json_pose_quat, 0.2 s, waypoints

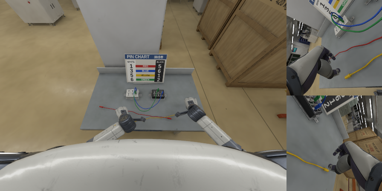R 446 -352 71, 14 -40 -91, 99 9 11, 21, tips 15 21 124, 15 72 125, 6 43 74, -10 41 66, -21 40 59. L 364 153 74, 0 34 -94, -98 -20 -7, 22, tips 15 -21 124, 15 -72 125, 7 -44 74, -10 -40 66, -21 -39 60. Base. Head 0 58. Camera 119 0 750, 53 0 -85, 0 -100 0
{"right": {"position": [0.446, -0.352, 0.071], "rotation": [0.192, 0.668, 0.712, -0.101], "gripper": 0.021, "thumb": [0.015, 0.021, 0.124], "index": [0.015, 0.072, 0.125], "middle": [0.006, 0.043, 0.074], "ring": [-0.010, 0.041, 0.066], "little": [-0.021, 0.040, 0.059]}, "left": {"position": [0.364, 0.153, 0.074], "rotation": [0.134, -0.766, 0.620, 0.107], "gripper": 0.022, "thumb": [0.015, -0.021, 0.124], "index": [0.015, -0.072, 0.125], "middle": [0.007, -0.044, 0.074], "ring": [-0.010, -0.040, 0.066], "little": [-0.021, -0.039, 0.060]}, "base": [0.000, 0.000, 0.000], "head": [0.001, 1.011]}

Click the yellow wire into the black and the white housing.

{"right": {"position": [0.424, -0.374, 0.041], "rotation": [0.274, 0.619, 0.716, -0.170], "gripper": 0.022}, "left": {"position": [0.326, 0.137, 0.042], "rotation": [0.234, -0.740, 0.593, 0.213], "thumb": [0.015, -0.022, 0.124], "ring": [-0.010, -0.040, 0.065], "little": [-0.021, -0.039, 0.059]}, "base": [0.000, 0.000, -0.001], "head": [-0.002, 1.010]}
